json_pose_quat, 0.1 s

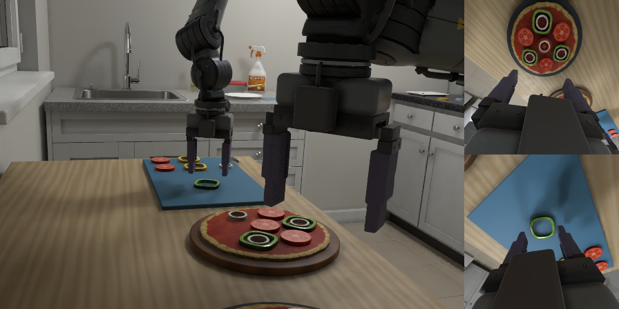R 304 -303 910, 0 0 -100, 91 -41 0, 64. L 333 279 1034, 0 0 -100, 64 -77 0, 94. Base. Camera 543 667 1180, -28 -93 -23, -96 28 4
{"right": {"position": [0.304, -0.303, 0.910], "rotation": [0.001, -0.839, -0.544, -0.001], "gripper": 0.064}, "left": {"position": [0.333, 0.279, 1.034], "rotation": [0.000, 0.941, 0.338, 0.001], "gripper": 0.094}, "base": [0.000, 0.000, 0.000]}

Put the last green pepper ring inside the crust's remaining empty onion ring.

{"right": {"position": [0.304, -0.303, 0.907], "rotation": [0.001, -0.840, -0.542, -0.001]}}
